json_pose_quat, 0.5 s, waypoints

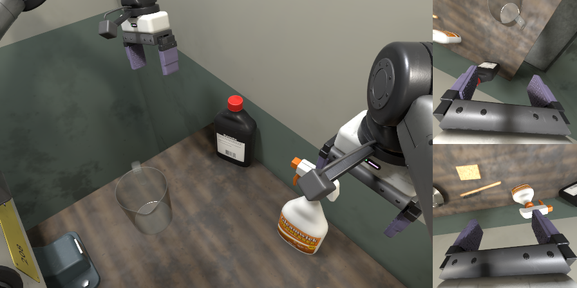R 484 -328 372, 0 0 -100, 0 100 0, 94. L 450 147 349, -13 -26 -96, -26 94 -22, 94. Camera 219 -380 708, 39 54 -75, 78 -63 -4
{"right": {"position": [0.484, -0.328, 0.372], "rotation": [0.001, 0.000, 1.000, 0.000], "gripper": 0.094}, "left": {"position": [0.450, 0.147, 0.349], "rotation": [0.081, 0.123, -0.982, 0.122], "gripper": 0.094}}

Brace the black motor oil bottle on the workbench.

{"left": {"position": [0.485, 0.155, 0.267], "rotation": [0.191, 0.299, -0.886, 0.298], "gripper": 0.085}}
